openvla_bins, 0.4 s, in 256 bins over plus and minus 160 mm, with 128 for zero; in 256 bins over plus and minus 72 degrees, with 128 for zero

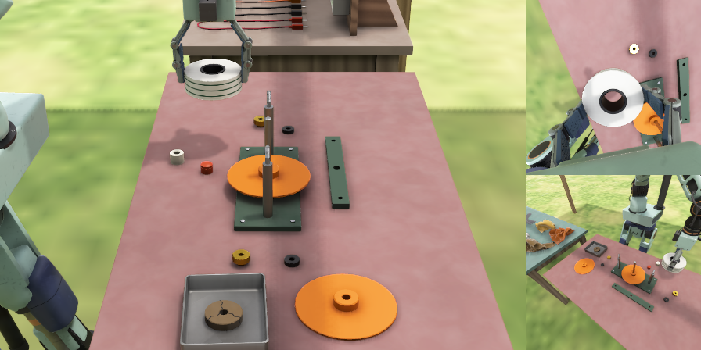R -97 -195 1630, 1 86 50, 100 0 -2, 111. Base. Camera 805, -1 -86 -50

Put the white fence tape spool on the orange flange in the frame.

161 129 65 128 128 128 187 128 128 128
